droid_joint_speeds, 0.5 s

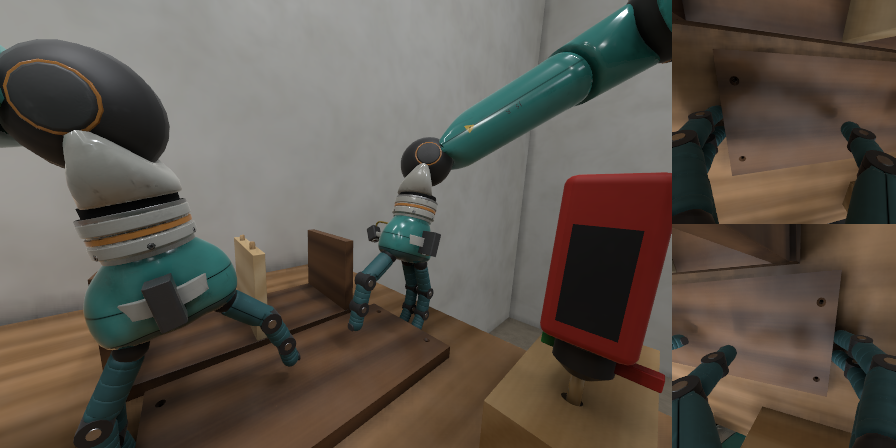R joints 121 98 -121 126 -73 46 -53, 380 -281 37, -1 32 -95, 0 -95 -32, 101, tips 0 -59 145, 12 58 147, -12 58 147. L joints 111 36 -88 112 -97 64 12, 381 -65 34, 1 -22 -97, 0 -97 22, 122, tips 0 70 146, 12 -69 147, -12 -69 146. Torso joints 407. Base. Camera 175 -52 215, 82 -56 -14, -57 -83 0

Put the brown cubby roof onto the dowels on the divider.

[0.00, -0.03, 0.01, 0.02, -0.02, -0.02, 0.06, 0.29, 0.000, 0.000, 0.000, 0.000, 0.000, 0.000, 0.000, 0.000, 0.000, 0.01, -0.05, 0.01, -0.04, 0.01, 0.01, 0.00, 0.12, 0.000, 0.000, 0.000, 0.000, 0.000, 0.000, 0.000, 0.000, 0.000, 0.000, 0.000, 0.000, 0.000]
